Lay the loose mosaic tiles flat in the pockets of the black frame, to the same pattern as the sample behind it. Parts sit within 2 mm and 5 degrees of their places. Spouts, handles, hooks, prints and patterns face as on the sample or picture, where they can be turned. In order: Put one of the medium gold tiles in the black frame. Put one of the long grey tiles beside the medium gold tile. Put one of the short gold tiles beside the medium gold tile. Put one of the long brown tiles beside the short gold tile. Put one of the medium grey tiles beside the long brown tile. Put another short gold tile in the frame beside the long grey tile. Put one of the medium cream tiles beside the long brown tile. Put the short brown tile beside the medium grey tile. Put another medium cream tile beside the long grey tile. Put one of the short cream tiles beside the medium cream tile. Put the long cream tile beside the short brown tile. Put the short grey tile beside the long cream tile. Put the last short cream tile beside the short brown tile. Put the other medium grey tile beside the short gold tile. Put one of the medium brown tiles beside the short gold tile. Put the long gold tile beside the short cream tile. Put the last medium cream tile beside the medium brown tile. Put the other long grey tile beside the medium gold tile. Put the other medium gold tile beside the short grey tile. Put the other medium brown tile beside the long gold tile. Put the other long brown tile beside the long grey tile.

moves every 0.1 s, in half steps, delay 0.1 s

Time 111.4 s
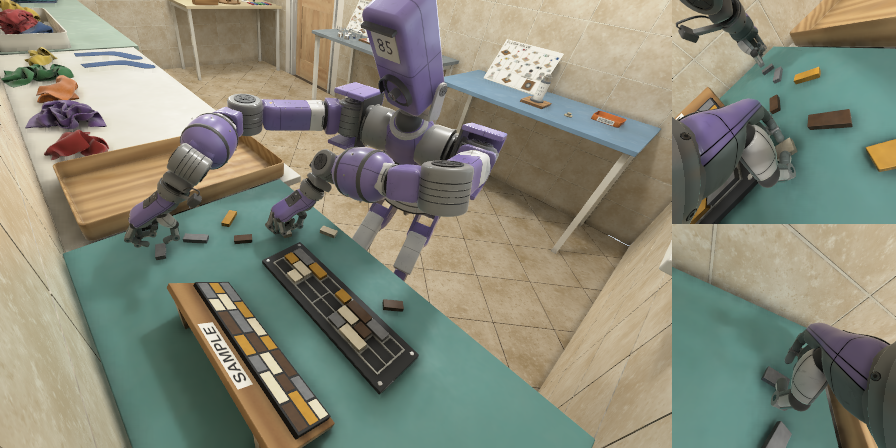C539 R409643389500600500408500462015t517526607i518568608m506544574r490540566e445594473 L481649416500600500589500545008t518470607i518437608m507457566r490459559e559579380

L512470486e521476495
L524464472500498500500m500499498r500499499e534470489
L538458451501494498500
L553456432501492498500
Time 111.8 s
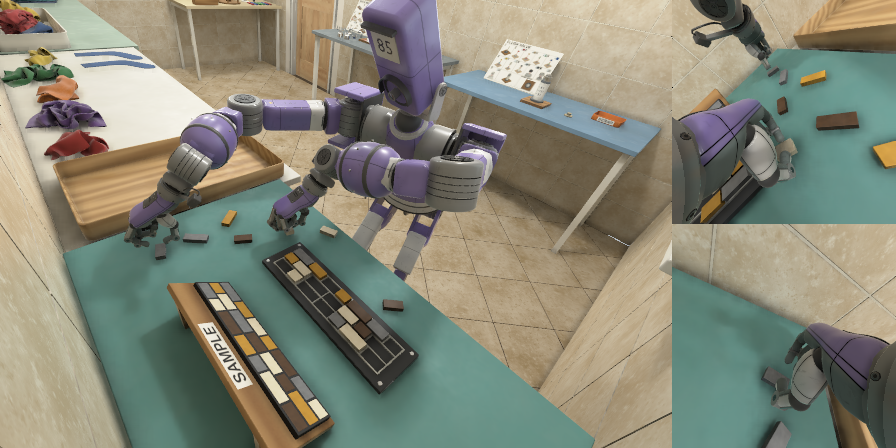C539 R409643389500600500408500462015t517526607i518568608m506544574r490540566e445594473 L484644413500600500589500545008t518470607i518437608m507456564r490458557e564575378

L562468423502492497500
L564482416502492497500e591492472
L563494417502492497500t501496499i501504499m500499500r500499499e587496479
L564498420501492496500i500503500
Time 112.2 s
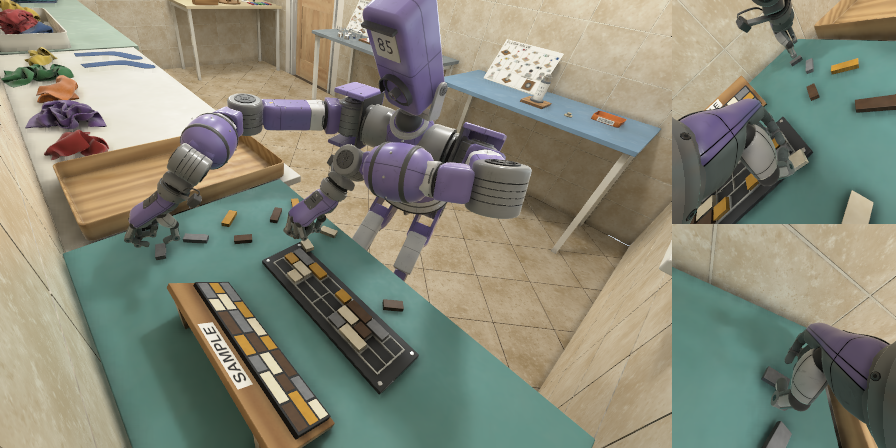C539 R409643389500600500408500462015t517526607i518568608m506544574r490540566e445594473 L496637397502600501586498551000t518465604i519444605m507456563r490458556e581572372

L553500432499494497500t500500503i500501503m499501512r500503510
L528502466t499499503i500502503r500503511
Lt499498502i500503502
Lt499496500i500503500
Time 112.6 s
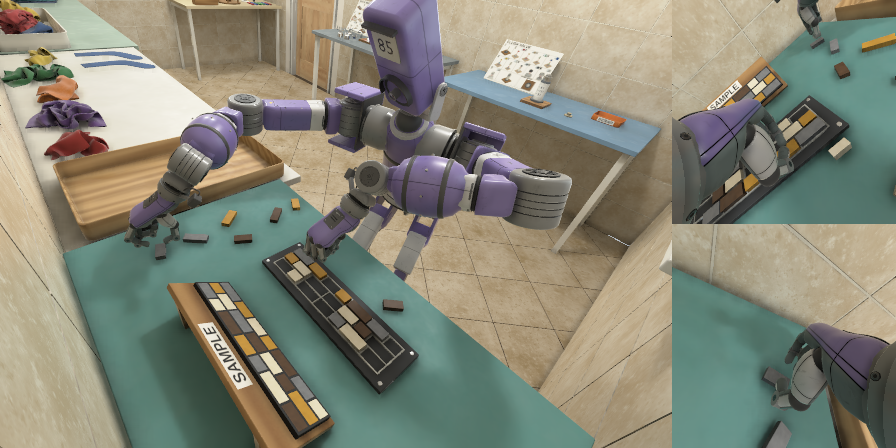C539 R409643388500600500408500462015t517526607i518568608m506544574r490540566e445594473 L507637384503600502584497554000t518463606i519446608m506457572r490460564e596574369

R500496500 L499500504t500503500i499494500
R500484500 L503500514501496498500t500509500i498487499
R500478500 L503500528503492495500t500512500i498485499
R500494500 L503502548504486493500t500510501
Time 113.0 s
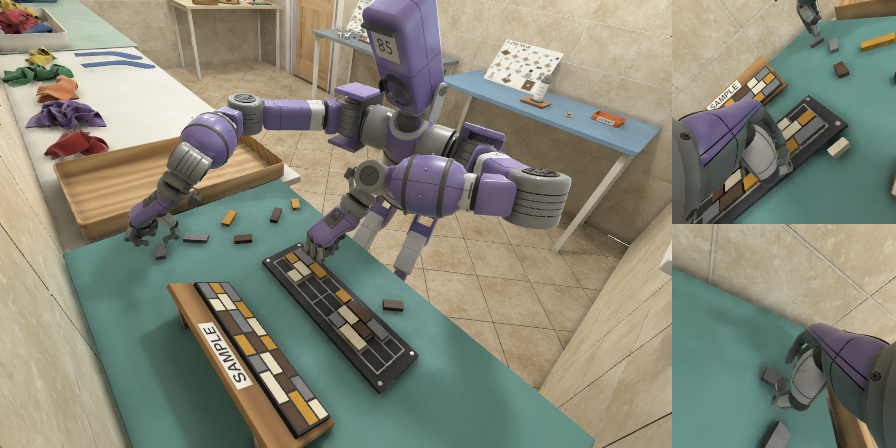C539 R409642389500600500408500462015t517526607i518568608m506544574r490540566e445594473 L507637385504600502584496555001t517465606i518442608m506456575r490460566e595573369

R500510500 L505508561506484492500t500505500
R500516500 L504520558506484492500
R500512500 L505526547504486493500e460496509
L503520531505492496500
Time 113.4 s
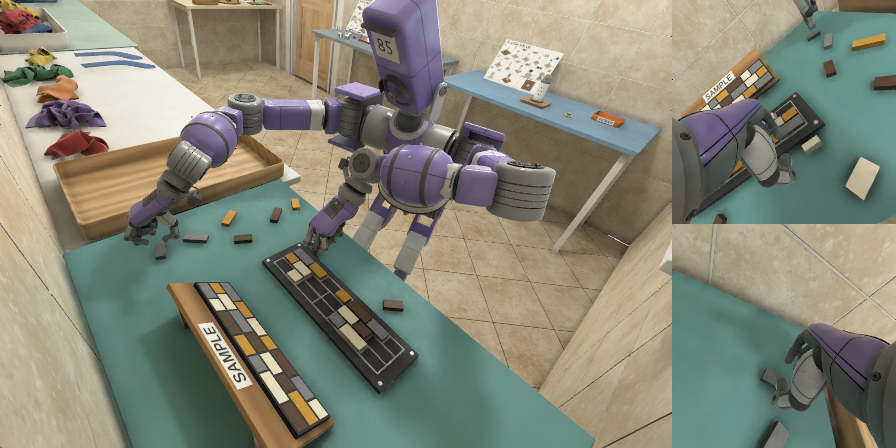C539 R409642389500600500408500462015t517526607i518568608m506544574r490540566e445594473 L508638396508599506577489563015t517474607i517432607m506456575r490460566e587572371

L502512518504496498500
R500500500 L500506507501498498500
L501504503
hold
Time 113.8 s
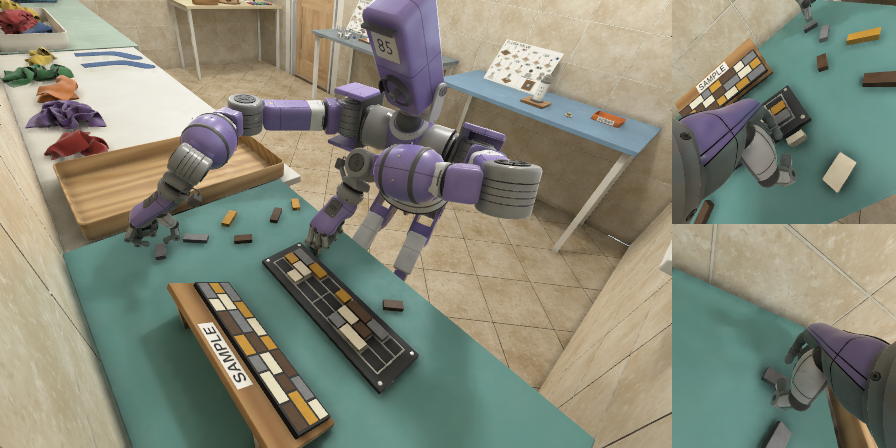C539 R409643389500600500408500462015t517526607i518568608m506544574r490540566e445594473 L508642401510599509574486566015t517474606i517432607m506456575r490460566e583572372

L500500500
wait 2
L498502503
L493504507
L490508510
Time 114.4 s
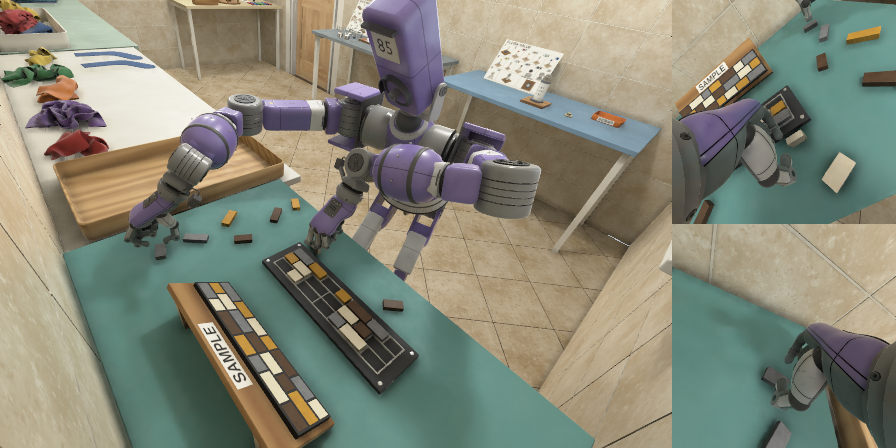C539 R409643389500600500408500462015t517526607i518568608m506544574r490540566e445594473 L508642401510599509574486566015t517474606i517432607m506456575r490460566e582572372

L490510510
L492514509
L493516507
L494518505
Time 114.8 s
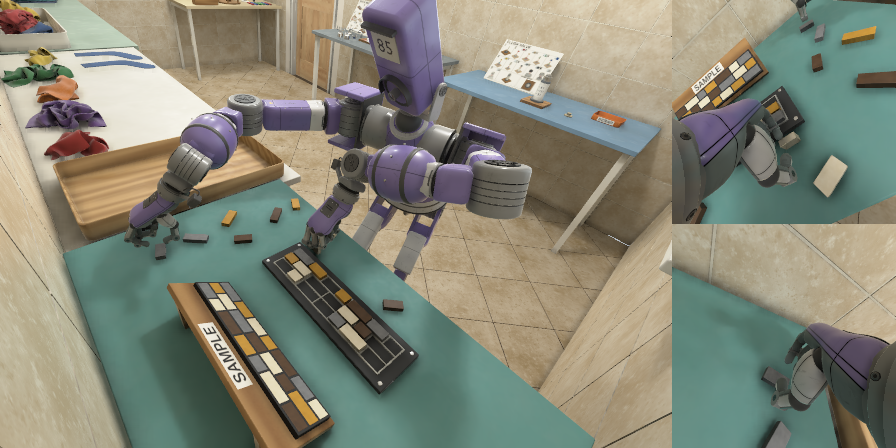C539 R409643389500600500408500462015t517526607i518568608m506544574r490540566e445594473 L506644404510599509574486566015t517474606i517432607m506456575r490460566e579573372

L498518503
L501516503i500499502
L502516501501500498500
L502516501i499496504
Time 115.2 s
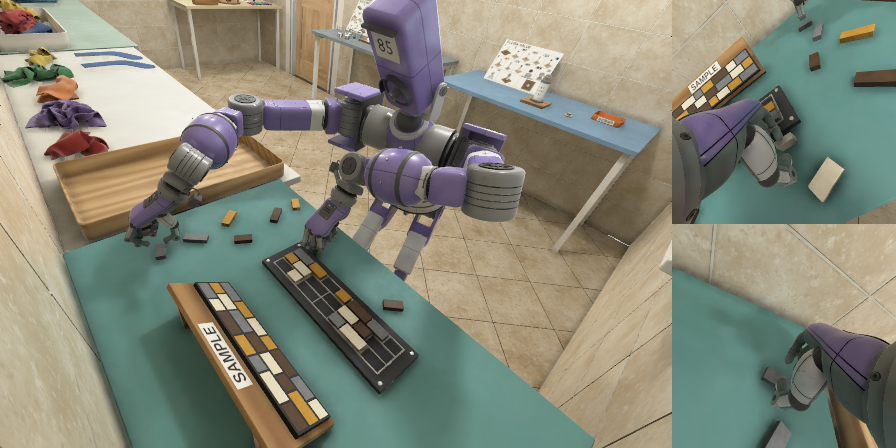C539 R409643389500600500408500462015t517526607i518568608m506544574r490540566e445594473 L505646404509599508574487566013t517474606i518435604m506457574r490460566e577575372

Li499495505
L504514505502500497500i498493506
L506514509i498492507
L508514517i498491508
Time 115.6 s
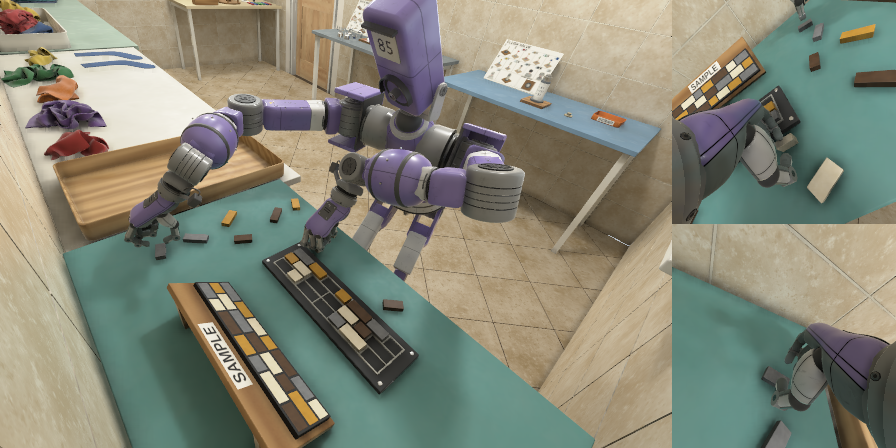C539 R409643389500600500408500462015t517526607i518568608m506544574r490540566e445594473 L505646404509599508574488567013t517474606i518435604m506457574r490460566e577575372

L510516524i498491508e488500504
L509518523i498492507e487496505
L508518517i498492507e488502504
L507514512
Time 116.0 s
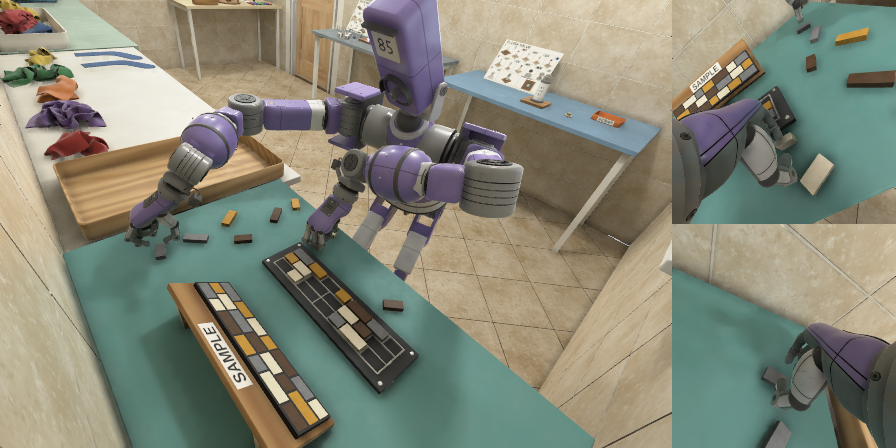C539 R409643389500600500408500462015t517526607i518568608m506544574r490540566e445594473 L506646407508599508573489567015t517474606i517432606m506457575r490460566e576573373

L505508511i498494507
L504502508
L503494507
L502492504i499498503
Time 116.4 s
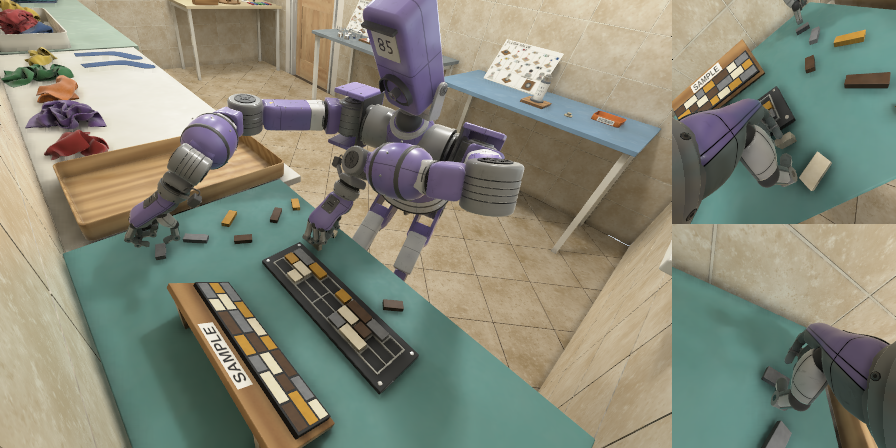C539 R409643389500600500408500462015t517526607i518568608m506544574r490540566e445594473 L506644408509599509573488567017t517474606i516428611m506456575r490460566e576573373

L501492503i500500501
L500494500i500502499
Li501504496
Li501504495
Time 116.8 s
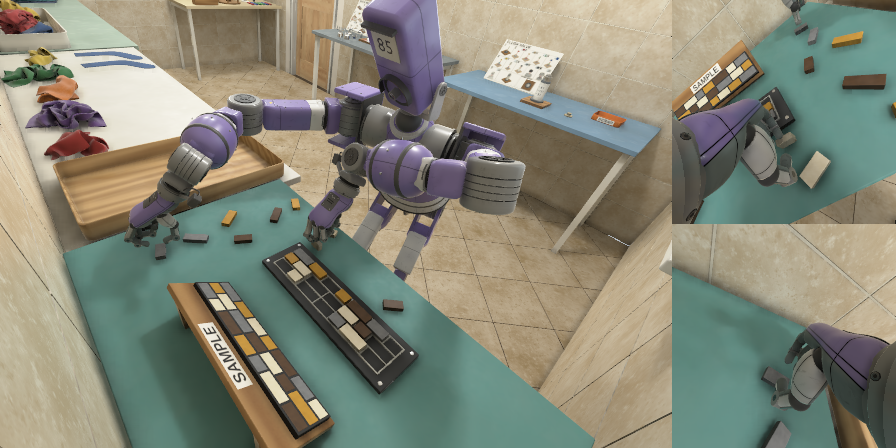C539 R409643389500600500408500462015t517526607i518568608m506544574r490540566e445594473 L507643409510599509574486566017t517474606i516428612m506456575r490460566e577572374

hold
hold
hold
L493502493497506505500i500501500
L487506487494510508500
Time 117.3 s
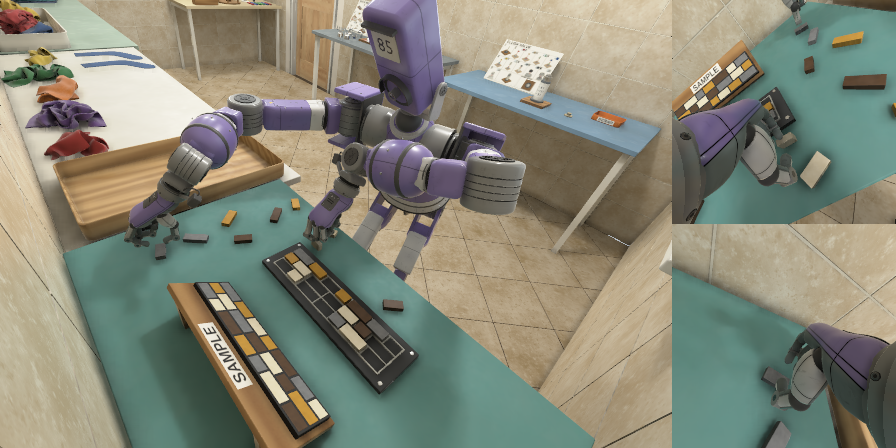C539 R409643389500600500408500462015t517526607i518568608m506544574r490540566e445594473 L506643408510599509574486566015t517474606i517431608m506456575r490460566e577572374

L486512485496508507500
L487516487
L491518492
L498514499
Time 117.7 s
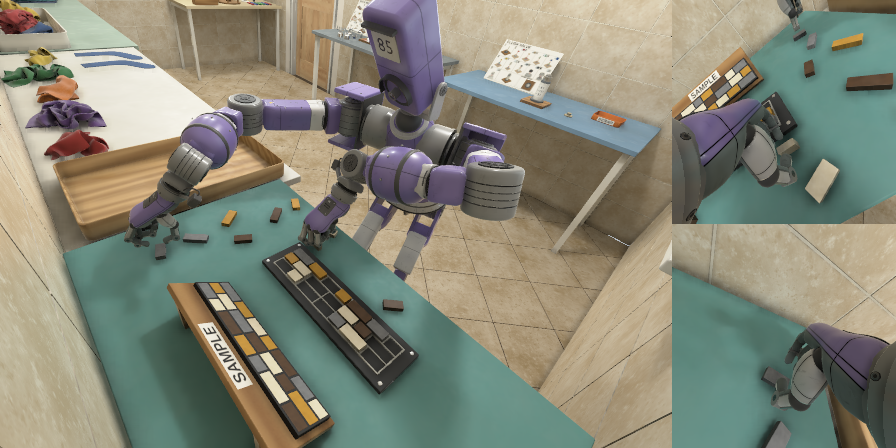C539 R409643389500600500408500462015t517526607i518568608m506544574r490540566e445594473 L503645405507600506577491563015t517474606i517432608m506457575r490460566e577574373

L504508505
L507504507
L509502508
L508500506e501494503
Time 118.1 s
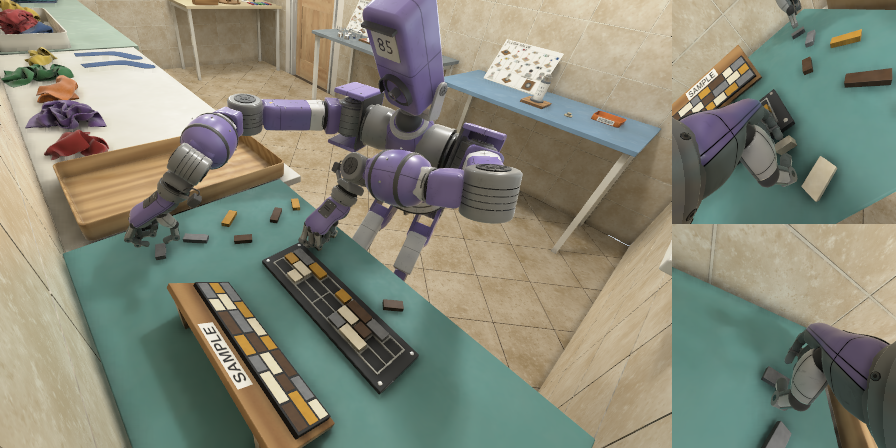C539 R409643389500600500408500462015t517526607i518568608m506544574r490540566e445594473 L504647406507600506577491563015t517474606i517432608m506457575r490460566e577575372

L508500506e501492503
L507500507
L507500507
L508500506
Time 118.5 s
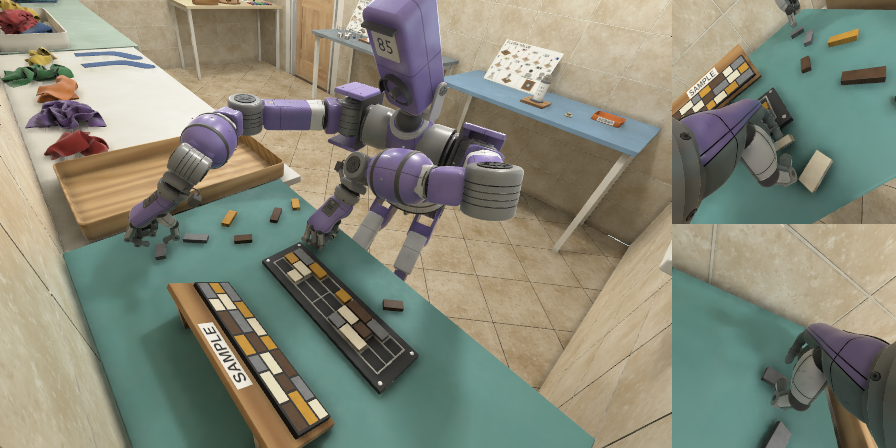C539 R409643389500600500408500462015t517526607i518568608m506544574r490540566e445594473 L506647408507600506577491563015t517474606i517432608m506457575r490460566e577574373

L508500506
L508500506
L507500504
L503498502
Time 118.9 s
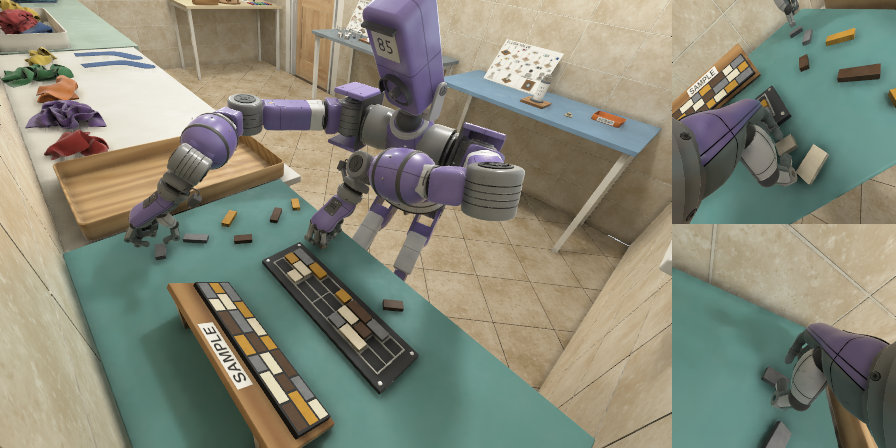C539 R409643389500600500408500462015t517526607i518568608m506544574r490540566e445594473 L508647409507600506577491563015t517474606i517432608m506457575r490460566e577574373

L500492500
L498486499499500502500
L493486496494500505500
L490492493492500509500
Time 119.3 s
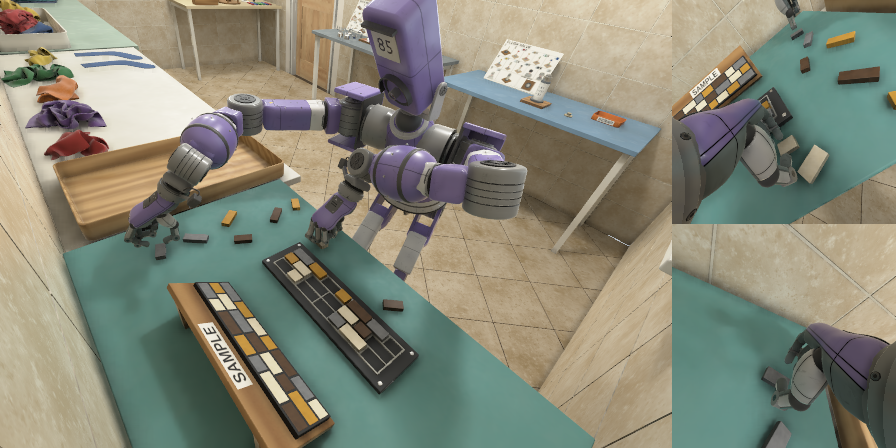C539 R409643389500600500408500462015t517526607i518568608m506544574r490540566e445594473 L508645409506600505577492563015t517474606i517432608m506457575r490460566e578573373

L489496495493500510500
L492498497496500507500
hold
hold
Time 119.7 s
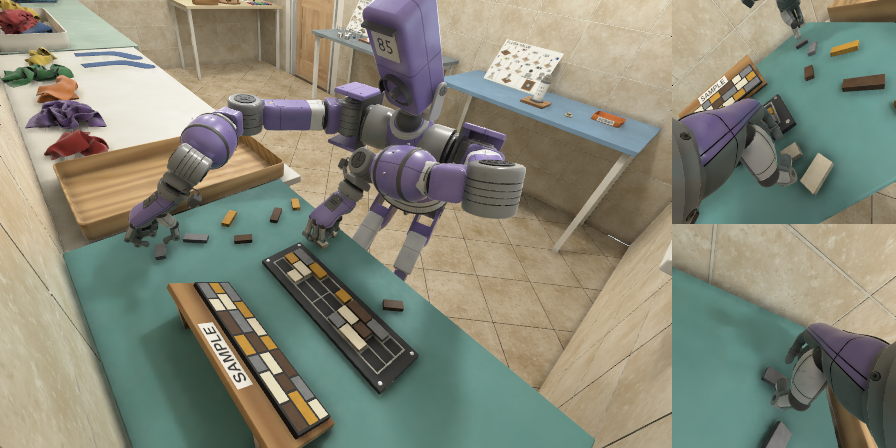C539 R409643389500600500408500462015t517526607i518568608m506544574r490540566e445594473 L505644408500600500578500563015t517474606i517432608m506457575r490460566e577573373

hold
R500488500 L498508499
R500478500 L498516499
R500488500 L498520499500498500500
R500508500 L498518499e491504503
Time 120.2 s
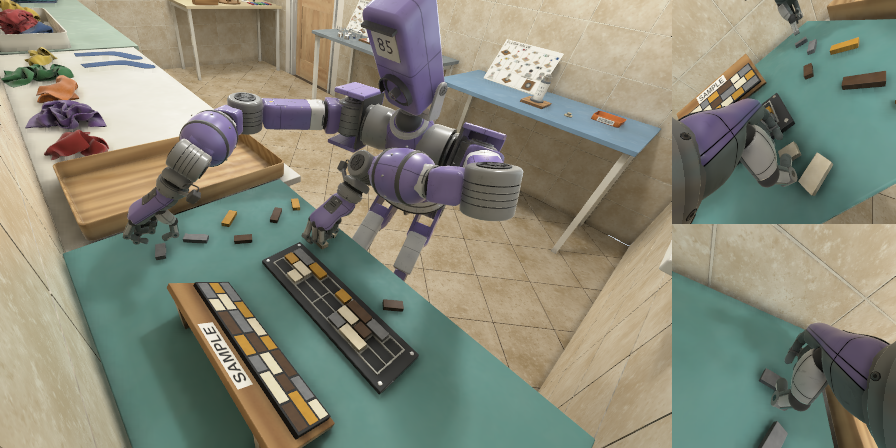C539 R409640389500600500407500462015t517526607i518568608m506544574r490540566e445593473 L505646408500600500577500563015t517474606i517432608m506457575r490460566e577574373

R500516500 L498514499
R500514500 L500508500
L500504500
R500504500
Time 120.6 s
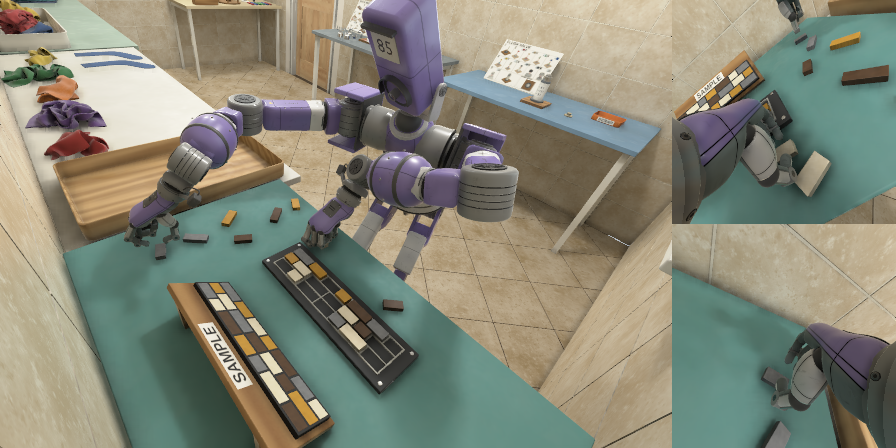C539 R409643389500600500408500462015t517526607i518568608m506544574r490540566e445594473 L505649407500600500577500564015t517474606i517432608m506457575r490460566e576575373

L500502500
Lt500498500i500503500
Lt500495500i500505500
Li501505500
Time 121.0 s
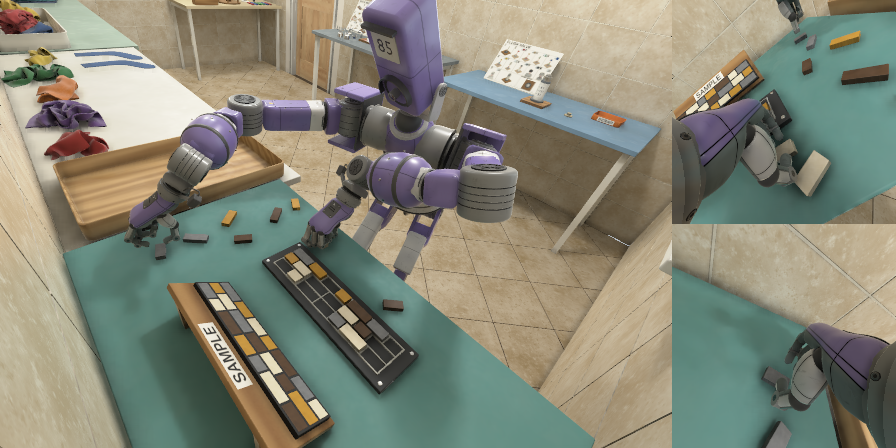C539 R409643389500600500408500462015t517526607i518568608m506544574r490540566e445594473 L505649407500600500577500564013t517473606i517433608m506457574r490460566e575576373

Li501505500
Li501506500
Lt500502499i500501499
Lt500499499i500503498m500500499r500500499
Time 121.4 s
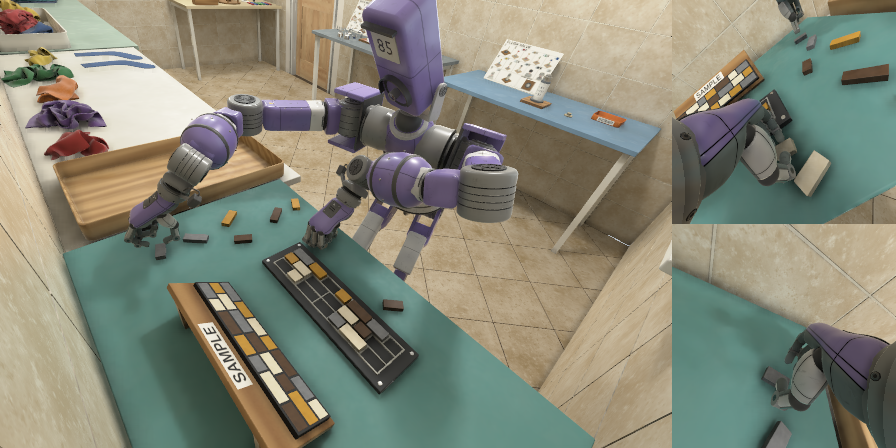C539 R409643389500600500408500462015t517526607i518568608m506544574r490540566e445594473 L505649407500600500577500564008t517471607i518438609m506457574r490460566e576576373

Lt501496498i501504497m501500497r500500497
Lt501495498i501505497
Lt500495498i501507497m500500497r500500497
Lt500494497i501508497m500500497r500500497
